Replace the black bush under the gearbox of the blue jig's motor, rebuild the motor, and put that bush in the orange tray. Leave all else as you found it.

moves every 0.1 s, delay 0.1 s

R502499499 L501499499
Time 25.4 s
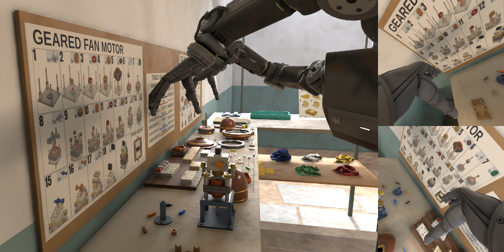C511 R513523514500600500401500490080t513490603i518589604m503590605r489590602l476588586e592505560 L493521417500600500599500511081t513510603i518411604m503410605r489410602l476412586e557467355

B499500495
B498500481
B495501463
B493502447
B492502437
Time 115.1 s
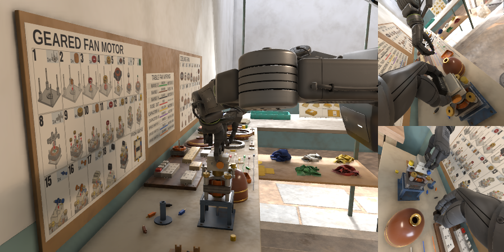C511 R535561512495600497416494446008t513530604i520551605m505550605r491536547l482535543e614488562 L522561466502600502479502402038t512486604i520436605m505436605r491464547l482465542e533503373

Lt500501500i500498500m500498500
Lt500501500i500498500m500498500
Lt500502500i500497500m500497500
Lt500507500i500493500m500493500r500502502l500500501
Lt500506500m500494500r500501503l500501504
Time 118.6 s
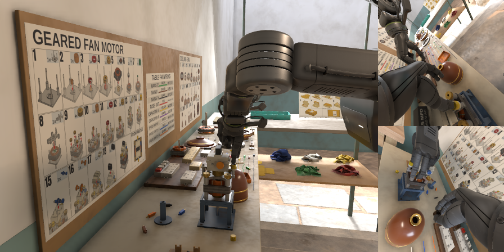C511 R535561512495600497416494446008t513529604i520550605m505549604r491536547l482535543e614489562 L535565473489599500479498402057t512497604i520427605m505427605r491466556l482467550e532497380

L500496497
hold
hold
L502498499
Lt499503499
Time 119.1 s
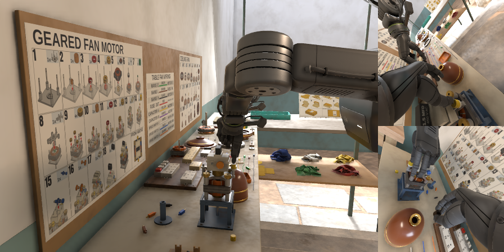C511 R535561512495600497416494446008t513529604i520550605m505549604r491536547l482535543e614489562 L535564473490599502479500402050t515490605i520427605m505427605r491466556l482467550e533497379

Lt498504499
hold
L501497499t499495500i500506500m500506500
L501491499t500488500i500512500m500511500
L500481492500499500500t500488500i500512500m500512500
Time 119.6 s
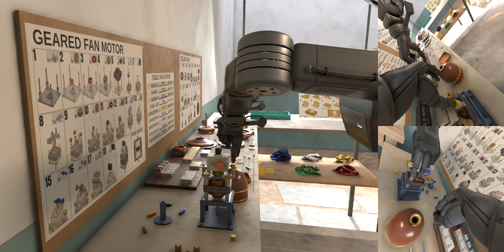C511 R535561512495600497416494446008t513529604i520550605m505549604r491536547l482535543e614489562 L535564473490599502479500402047t513490604i520430605m505430605r491466556l482467550e533497379

L498470480501498499500t500498500i500501500m500501500e505485478
L495468463501497498500t500493499i499503500m500503499r500500498l500500499e509485460
L493474446501496497500t500498500i500504500m500504500r500499500l501500500e514491445
L491492436501494496500t500497500i500503500m500504500l501500500e518503436
L491512433501493495500t501491498i500506499m500506499r500500498l500500499e520516437
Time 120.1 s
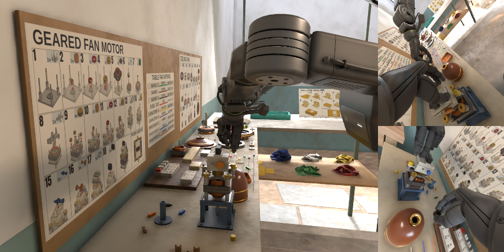C511 R535561512495600497416494446008t513529604i520550605m505549604r491536547l482535543e614488562 L533554462492600503482502402027t513480604i520440605m505440605r492466555l482467550e535492368

L492533439501492494500t500499500i500501500m500501500r500501500l499500500e519525446
L493549448501492493500t500494499i499504500m500504499r500500499l500500499e516531459
L495561458501492494500t499504501i500499501m500499501r500500501l500500501e512535472
L496568468501492494500i500499500e508536484
L498571477501493495500r500500501e504535492
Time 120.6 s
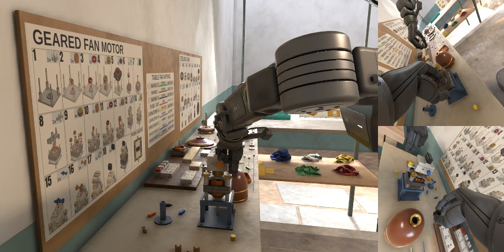C511 R535561512495600497416494446008t513529604i520550605m505549604r491536547l482535543e614489562 L530569441499600505492505400020t513476604i520443605m505443605r492466555l482467549e542501348

L499573484501493496500m500499500
L500566490501494497500
L500555494
L501538497
L501522498500499500500
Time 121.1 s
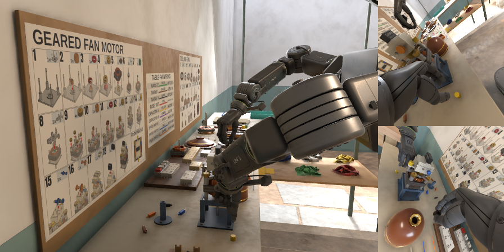C511 R535561512495600497416494446008t513529604i520550605m505549604r491536547l482535543e614488562 L529594436504600506501506400024t512479604i520442605m505442605r492466555l482467550e542514347

Rt499507498 L501510499500499500500
L501503499
hold
hold
hold
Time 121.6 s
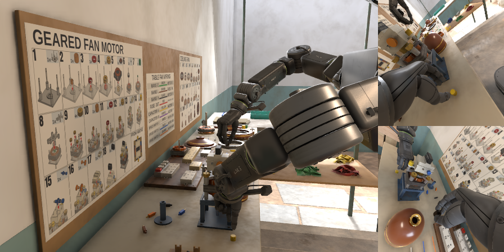C511 R535561512495600497416494446008t511529604i519550605m505550604r491536547l482535543e614488562 L529598436504600506502506400025t512479604i520442605m505442605r492466555l482467550e542518348

hold
Rt502507499
hold
hold
hold
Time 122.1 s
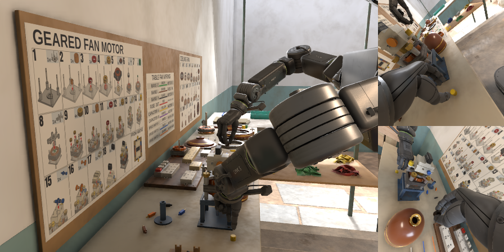C511 R535561512495600497416494446008t512529604i519550605m505550604r491536547l482535543e614488562 L529598436504600506502506400025t512479604i520442605m505442605r492466555l482467550e542518348

hold
hold
L501499500
L501499501
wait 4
L501506499
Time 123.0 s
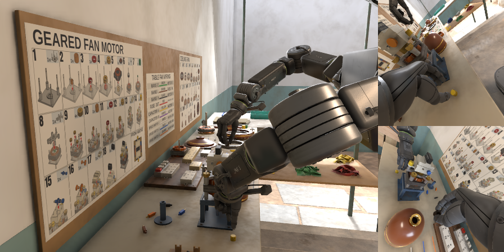C511 R535561512495600497416494446008t512529605i519550605m505550604r491536547l482535543e614488562 L529598436504600506502506400025t512479604i520442605m505442605r492466555l482467550e542518349

L501513499
L501521500
L501525500
Rt502508497 L501524499e499514508
L502520499e499511507
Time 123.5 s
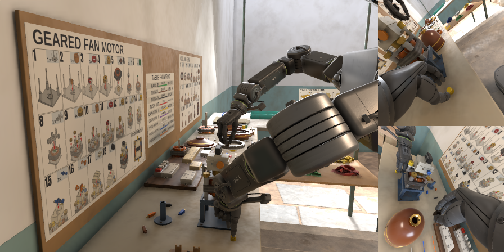C511 R535561512495600497416494446008t512529605i519550605m505550604r491536547l482535543e614488562 L529604436504600506501506400025t512479604i520442605m505442605r492466555l482467550e542521350

hold
hold
hold
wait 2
Lt500495500i500505500m500505500
Li500509500
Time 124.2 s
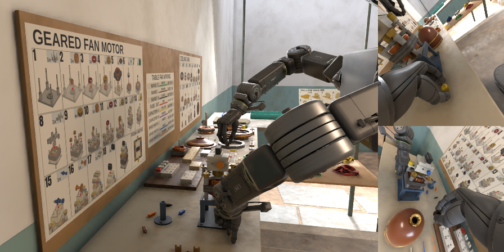C511 R535561512495600497416494446008t513530604i520551605m505550604r491536547l482535543e614488562 L529608436504600506502506400025t512479604i520442605m505442605r492466555l482467550e542524352

Lt500495500i500504500m500505500
Lt500496500i500505500m500505500
Lt500496500m500505500
Lt500498499i500501499m500502499
L501500500t501491497i499504498m500503498r500500499l501500499
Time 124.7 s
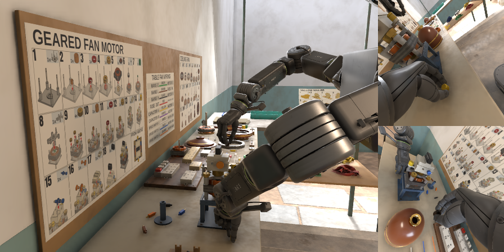C511 R535561512495600497416494446008t513530604i520551605m505550604r491536547l482535543e614488562 L529608436504600506502506400011t512473605i520449606m505450605r492466555l482467550e542524352

Lt502487495i499506497m500504497r500500497l501500498
L501496500
L501488500i499507498m499505498l501500498
L500474500t501490497r500500498l501500498
L500458500r500500498
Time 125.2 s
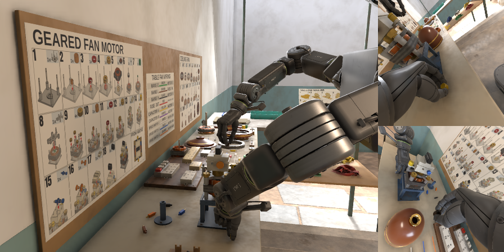C511 R535561512495600497416494446008t513530604i520551605m505550604r491536547l482535543e614488562 L529608436504600506502506400007t513470603i520449605m505451604r492466553l483467548e542523351

Rt500507498 L500444502i498508498r500500498l500500498e500468489
L499436504t501488496r500500498l500500498e500464490
L497432507t502486495i498509497m500505498r500500498
L495431510t502484494i498510496m500506497r500500498l500499498
L493431514t502485494r500499498
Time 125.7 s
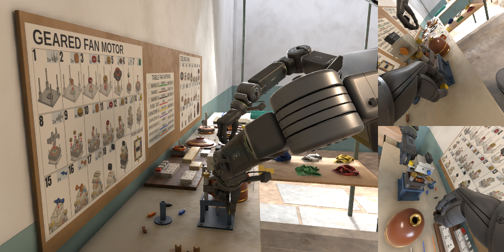C511 R535561512495600497416494446008t512529604i520551605m505550604r491536547l482535543e614488562 L528588437504600506502506400006t512470603i520450605m504452604r492467550l483467545e542512347

L491432518m500507497e496470508
L488435523l500499499e493472514
L484438529e490473522
L480445536e487478530
L476452543r500499499e484482540
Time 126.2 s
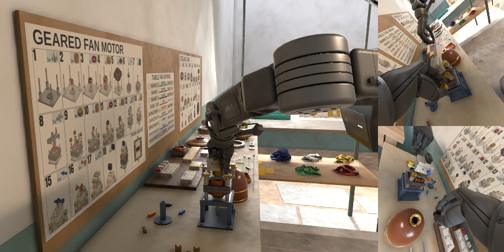C511 R535561512495600497416494446008t512529604i520551605m505550604r491536547l482535543e614488562 L524562444504600506502506400006t512470603i519450605m505452604r492466548l482466543e541500350

L473467548e482491549
L472485551e482500554
L474508546e485511550
L480530536e488523542
L487540523e492527530
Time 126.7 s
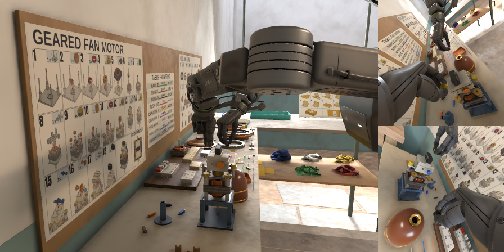C511 R535561512495600497416494446008t512529604i520551605m505550604r491536547l482535543e614488562 L514551462505600506501506400006t512470603i519450605m505452604r492465547l482465543e534497368

L494538511e495523519
L498528503
hold
hold
hold
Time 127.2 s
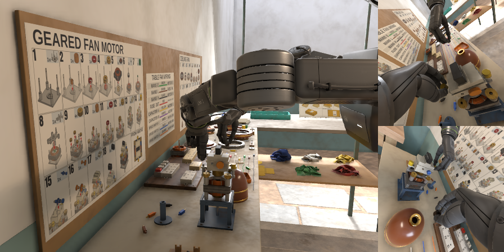C511 R535561512495600497416494446008t512529604i520551605m505550604r491536547l482535543e614488562 L510563468504600506501506400006t512470603i519450605m505452604r492465547l482465543e532504375

hold
L501500499
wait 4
L503502498
L504506498
L504509498t501485495i499511496r499499500l500499500
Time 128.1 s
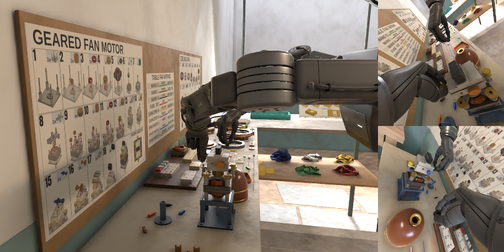C511 R535561512495600497416494446008t512529604i520551605m505550604r491536547l482535543e614488562 L510564469504600506502506400006t512470603i519450605m505452604r492465547l482465543e532504375

Rt502508498m500498500 L503510498
L502510499
L502510499
L501510499t502491497i498506498m500504498
L501510498i498505498
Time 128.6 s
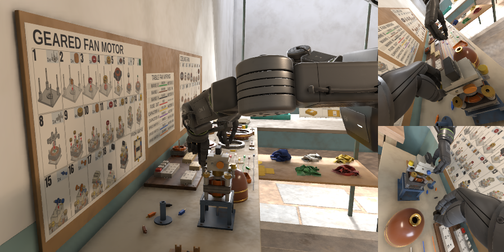C511 R535561512495600497416494446008t513530604i520551605m505550605r491536547l482535543e614488562 L511567468504600506502506400005t511470604i521452605m505452604r491464547l482465543e532506375

Lt503490497i498506498
L501507498t503486495i498508497m500506498
L501500498t504484494m500506498
L501494498
L501493499i498509497m500507498
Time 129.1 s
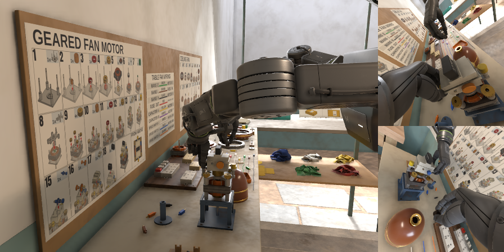C511 R535561512495600497416494446008t513530604i520551605m505550605r491536547l482535543e614488562 L511568468504600507502507400005t511470604i520452605m505452604r491464547l482465543e532507375

hold
hold
Rt501507497m500497498 Lt503486495m500506497
Lt503487496i497508497
Lt503489497i498507497m500505498
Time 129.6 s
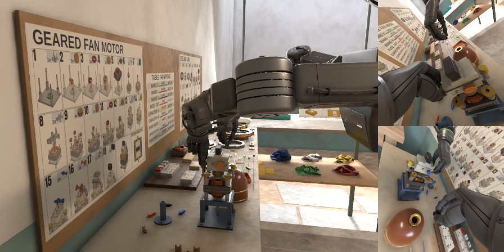C511 R535561512495600497416494446008t513530604i520551605m505550605r491536547l482535543e614488562 L511567468504600506502506400006t511470604i521452605m505452605r491464547l482465543e533506375

Lt503491497i498506497m500504498
Lt503491497m500503498
Re499506501 Lt503492498i498505498m500502499
Lt503492497
Lt503489496i499507497m500504498
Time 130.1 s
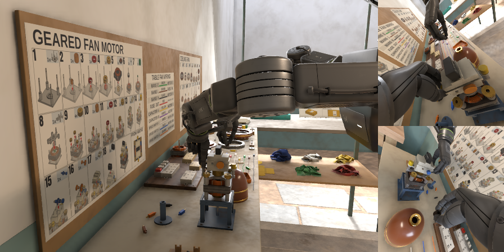C511 R535561512495600497416494446008t513530604i520551605m505550604r491536547l482535543e614489562 L511567468504600506502506400007t512471604i520451605m505452605r491464547l482465543e533506375

hold
Lt503488496i499508497m500505497
Lt503486495i498509497m500506497
Lt503484494
Li498510496
Lt503486495i498509496
Lt501493498i499504499m500503499
Lt500501500i500499500m500499500
Li500499500
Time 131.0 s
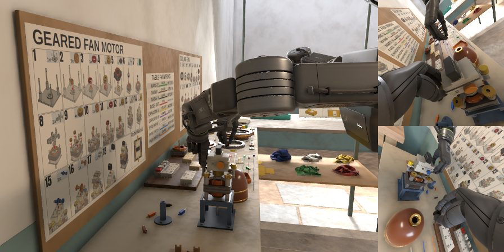C511 R535561512495600497416494446008t513530604i520551605m505550604r491536547l482535543e615490562 L511567468504600506502506400007t512471604i520451605m505452604r491464547l482464543e533506375

Lt500501500i500498500m500498500
Lt500502500i500498500m500498500
R501499499 Lt500503500i500497500m500497500
Rt500507498 Lt501510500i500491500m500490500r500501503l500500502
Ll501502504
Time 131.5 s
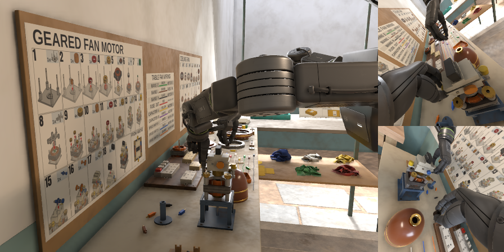C511 R535561512495600497416494446008t513530604i520551605m505550604r491536547l482535543e615490562 L511567468504600506502506400013t512474604i521448605m505448605r491464547l482465543e533506375

Lr501503504l501503504
Lr500501505l500502504
Lt500501500i499499500l500500502
Lt500499500l500500502
Lt500499500r500500502
